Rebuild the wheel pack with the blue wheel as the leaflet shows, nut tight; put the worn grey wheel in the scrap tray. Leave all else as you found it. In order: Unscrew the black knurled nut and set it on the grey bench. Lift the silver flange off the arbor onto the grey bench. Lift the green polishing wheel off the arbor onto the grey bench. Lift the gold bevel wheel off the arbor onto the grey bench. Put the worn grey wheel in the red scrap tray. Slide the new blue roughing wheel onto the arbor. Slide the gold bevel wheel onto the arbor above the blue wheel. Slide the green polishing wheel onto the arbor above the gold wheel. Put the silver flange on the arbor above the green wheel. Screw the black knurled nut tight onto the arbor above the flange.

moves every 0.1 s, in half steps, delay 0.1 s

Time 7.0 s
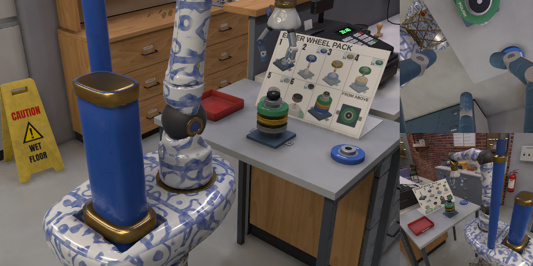C527 R557611576499600499599500484069t500452647i535520647m465520647e499544521

R495568566501610499500t500506498i489494497m511494497
R496566558501610499500t500502500i499499500m501499500
R498556545501610499500t500503500i498499500m502499500
R497544535501606499500t500511498i491494497m509495497
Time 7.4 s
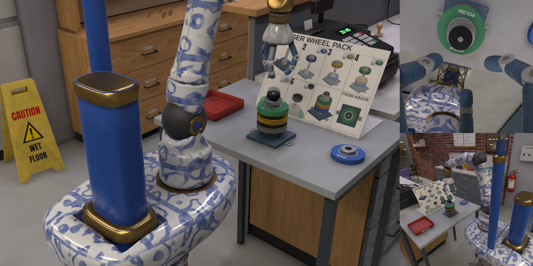C527 R555627592499600499547499412055t500460646i529517646m471517646e506547529

R499528523501586499500t500503500i502501500m498502500
R499516514501562499500
R500508506501534499500m493504502
hold
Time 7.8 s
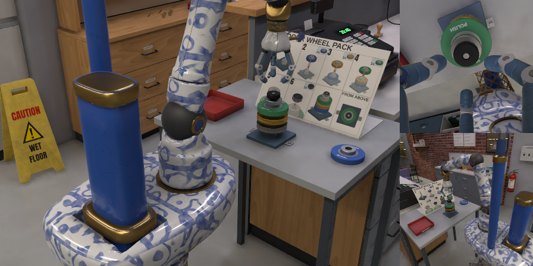C527 R555632596499600500494500400051t500465646i529516646m471517646e508548534

hold
hold
R503514500t500502500i498499500m502499500
R504530499t500506499i493496499m507496499
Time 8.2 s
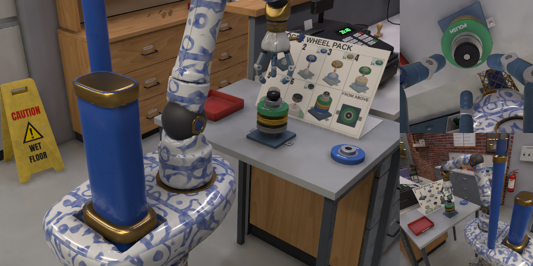C527 R555633597500600500490500401057t500464647i532518646m468518647e508548534

R506546497t500502500i498499500m502499500
R504554499t500499500i501501500m499500500
R503546500i503502501
R500528500t500502500i498499500m502499500
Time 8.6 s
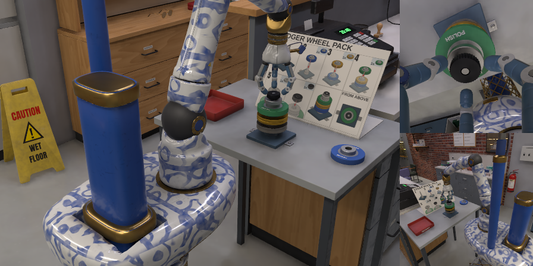C527 R556642596500600500490500401050t500466646i529516646m471517646e510550536

R500512500t500509500i492496500m508495500
Rt500502499i497498499m503498499
Rt500510497i487492495m513492495
R500500500t500503500i498499500m499500500
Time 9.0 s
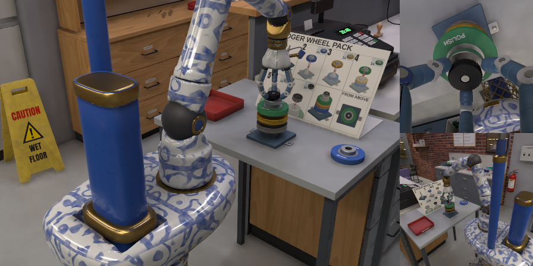C527 R556646596500600500490500401042t500470646i525514646m474515646e511550537

Rt500502501i499499502m498501501
Rt500504499i495497499m508496498
Rt500513494i482490491m521488490
Rt500522490i473485483m530483483
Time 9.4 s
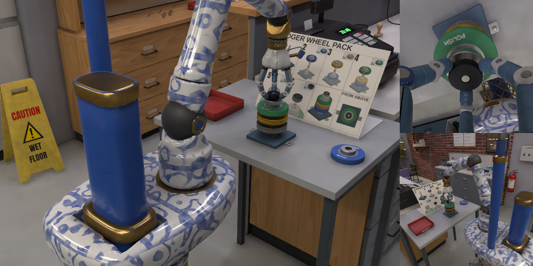C527 R556646596500600500490500401038t500473646i522513646m475515646e511550537

Rt500521490
R501498499500492500500
R501498499500452500500m527483484
R501498499500410500500i475486485
